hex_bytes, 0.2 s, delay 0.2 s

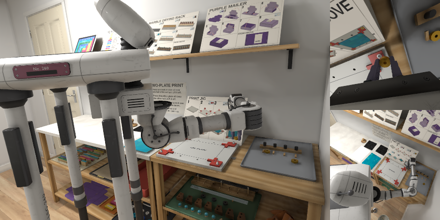R 379 459 1117, 0 100 -1, 73 -1 -68, 27. Base. Camera 1326, -2 23 97, 100 7 0

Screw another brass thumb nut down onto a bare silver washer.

800800800800800800FF0800800800
